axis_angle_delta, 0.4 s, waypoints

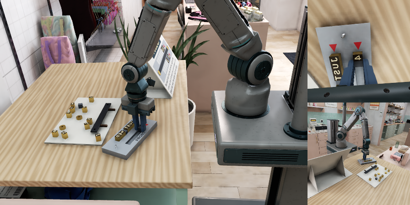R 436 63 36, 0 1 -100, -93 37 0, 17. Base. Camera 253 916 629, 13 -86 -49, -99 -11 -6

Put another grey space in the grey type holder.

position: 0.0 0.0 0.0; rotation: 0.05 0.91 0.42 0.1; gripper: 3.2
base: 0.0 0.0 0.0
